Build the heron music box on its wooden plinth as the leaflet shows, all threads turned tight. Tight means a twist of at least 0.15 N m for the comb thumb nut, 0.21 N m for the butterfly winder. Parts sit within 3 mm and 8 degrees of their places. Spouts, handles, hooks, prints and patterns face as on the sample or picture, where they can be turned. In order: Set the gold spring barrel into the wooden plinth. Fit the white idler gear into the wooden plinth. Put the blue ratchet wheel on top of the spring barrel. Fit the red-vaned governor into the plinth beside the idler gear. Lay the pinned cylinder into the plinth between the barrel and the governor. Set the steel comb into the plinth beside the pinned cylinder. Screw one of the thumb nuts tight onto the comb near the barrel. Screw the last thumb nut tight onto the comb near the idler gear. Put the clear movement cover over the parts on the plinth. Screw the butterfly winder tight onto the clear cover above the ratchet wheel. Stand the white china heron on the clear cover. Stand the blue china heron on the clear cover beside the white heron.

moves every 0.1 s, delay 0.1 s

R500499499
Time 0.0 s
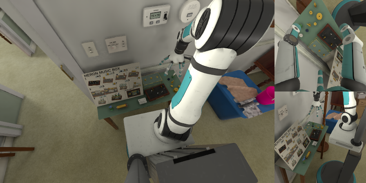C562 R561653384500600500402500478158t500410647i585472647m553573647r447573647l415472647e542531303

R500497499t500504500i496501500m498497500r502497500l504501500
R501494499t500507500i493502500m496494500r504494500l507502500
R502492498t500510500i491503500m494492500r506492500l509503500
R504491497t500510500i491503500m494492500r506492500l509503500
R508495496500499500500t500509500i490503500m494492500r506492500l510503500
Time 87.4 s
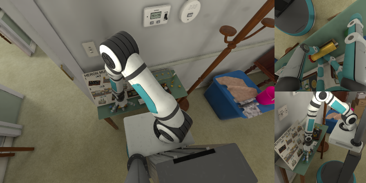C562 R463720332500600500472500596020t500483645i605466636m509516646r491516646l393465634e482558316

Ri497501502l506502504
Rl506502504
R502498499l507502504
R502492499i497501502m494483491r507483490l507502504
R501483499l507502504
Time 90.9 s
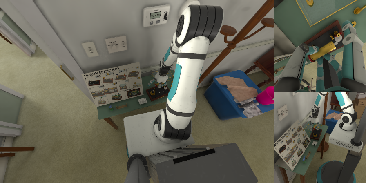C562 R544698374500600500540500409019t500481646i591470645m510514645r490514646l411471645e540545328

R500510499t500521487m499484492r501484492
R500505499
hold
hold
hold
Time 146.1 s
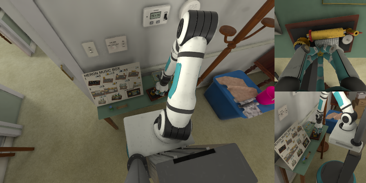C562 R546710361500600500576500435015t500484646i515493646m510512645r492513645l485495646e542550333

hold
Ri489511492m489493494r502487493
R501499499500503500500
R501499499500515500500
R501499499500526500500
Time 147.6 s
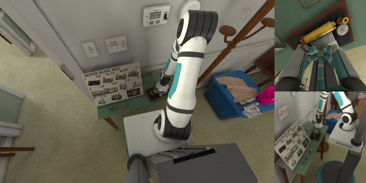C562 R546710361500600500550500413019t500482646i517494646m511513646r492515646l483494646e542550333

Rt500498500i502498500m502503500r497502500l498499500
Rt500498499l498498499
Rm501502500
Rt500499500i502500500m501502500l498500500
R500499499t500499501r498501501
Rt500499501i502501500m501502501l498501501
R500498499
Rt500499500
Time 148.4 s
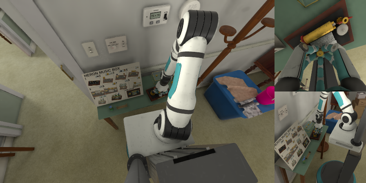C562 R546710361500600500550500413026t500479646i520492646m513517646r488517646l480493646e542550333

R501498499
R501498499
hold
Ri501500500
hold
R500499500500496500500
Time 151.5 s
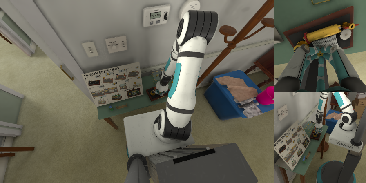C562 R546710361500600500565500424015t500484645i515497645m510511645r494514645l485494646e543550333

hold
Rt500507496i493504495m492494495r503491495l510501494
Rt500499500i499500500m500499500r501500500l500500501
R500498499i501500500m500501500r499500500
Rm500501500r499500500l500499500
Rt500500499i501501499m499501499r498500499l500499499
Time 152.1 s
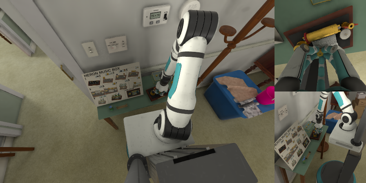C562 R546710361500600500564500424019t500482646i517496646m512512646r494516646l483494647e542550333

Rt500499499m500501499l499499499
Rt500498499i502500499m500502499r497501499l498499499
Rt500498500m500502500r498501500
Ri501500500l499499500
Ri501499501m501502501r498501501l498499501
Rt500499501i501498501m501503501r497501501l498500501
R501498499i502498501m501503501r497501501l498500501
R501497499t500499501i502498501r497501501
Rm500502500l499500500
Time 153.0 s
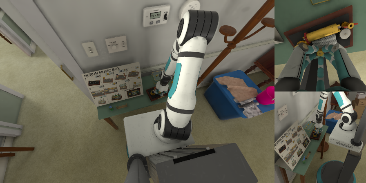C562 R546710361500600500564500423026t500479646i520495645m513516646r489517646l480493646e542550332

hold
Rt500499500m500501500l499501500
hold
R500496500
R501490500500499500500
R505487501500493500500
R511488503500485500500
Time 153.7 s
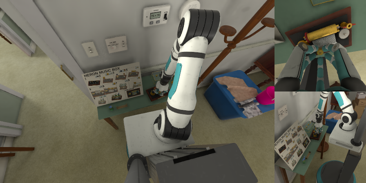C562 R546708361500600500565500424028t500477646i521494646m513518646r487518646l479493646e542548331

R518490506500477500500t500498500i502499500m502502500r498502500l497499500
R522494508500472500500
R524496510500469500500
R524498510500468500500
R524499510500467500500
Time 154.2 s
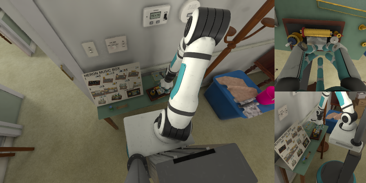C562 R555703365500600500591500458032t500476646i523493646m514519646r486520646l477493646e547546328

R524500509500467500500
R524500509500467500500
R524500510501468500500
R524500509501468500500
R524501509500467500500
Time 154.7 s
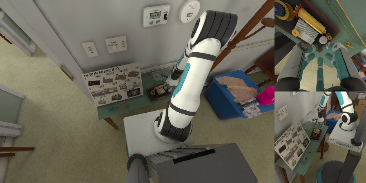C562 R568704371500600500598500518033t500476646i523493646m515520646r486520646l476493646e554549329

R524501510500467499500
R524501510500468499500
R524501510500468500500
R524502509500467500500
R523502509501467500500
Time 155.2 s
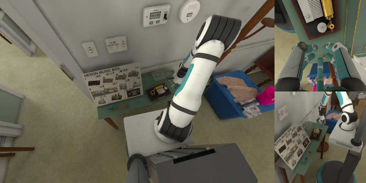C562 R581705377500600500570500571033t500475646i523493646m515520646r486520646l476493646e561553331

R523503509500468500500
R524505510500468500500
R524508510500467500500
R521511508501470499500
R518513506501475499500
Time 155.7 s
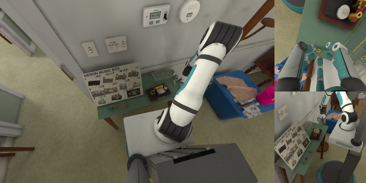C562 R594708383499600500517501599033t500475646i523493646m515520646r486520646l476493646e568560333

R512515505500482500500
R506515502500491500500
R502512500500497499500
R500507499
R499503499501500500500
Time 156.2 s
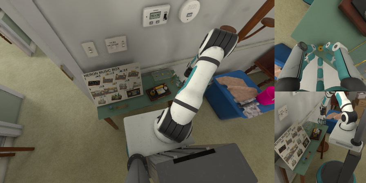C562 R600716385500600500488500599033t500475646i523493646m515520646r486520646l476493646e572568337

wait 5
R499499499
hold
hold
hold
R499502499500495500500
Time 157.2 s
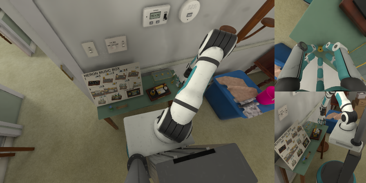C562 R600717385500600500488500599033t500475646i523493646m515520646r486520646l476493646e572568337

R498505499500490500500
R498510499500492500500
R499512499
R500509499500499500500
R500505499
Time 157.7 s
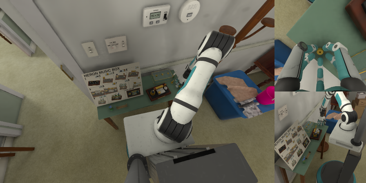C562 R599721385500600500479500598033t500475646i523493646m515520646r486520646l476493646e573571339

hold
hold
Rt500501500i499500500m499499500r500499500l501500500
Rt500504500i496501500m497497500r502497500l504501500
hold
Rt500504500i496501500m497497500r503497500l504501500
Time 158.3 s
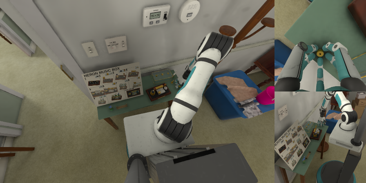C562 R599722385500600500478500598031t500477646i522493646m514519646r486519646l477493646e573572339

Rt500504500i496501500m497496500r503497500l505501500
Rt500504500i496501500r503497500l504501500
Rt500501500i499500500m500499500r500499500l501500500
Rt500503498i495502497m497495497r503495497l505502497
Rt500506497i491503495m494492495r506492495l509503495
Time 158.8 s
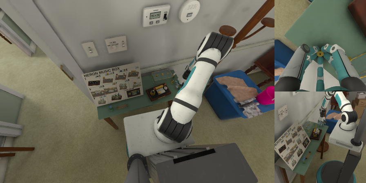C562 R599722385500600500478500598020t500482646i517494646m510515647r489515646l483494647e573572339

Rt500508496i489504494m493490494r507490494l512504494
Ri490503495l510504495
Rm494492495r506492495
hold
Rl510503495
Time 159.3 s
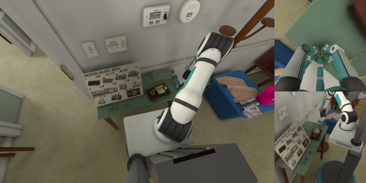C562 R599722385500600500478500598016t500484646i515495645m510513645r490513645l485495646e573572339

hold
R499498499
R499493499500499500500
R498487499500497500500
R493483496500488500500
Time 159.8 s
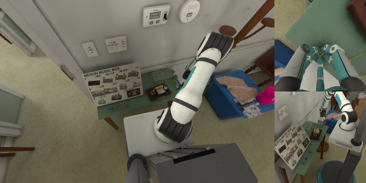C562 R599721385500600500478500597016t500484646i515495645m510513645r490513645l485495646e573572339

R487483493500479500500
R483485492500473500500
R480487491500469500500
R479489490500466500500
R480489490500466500500
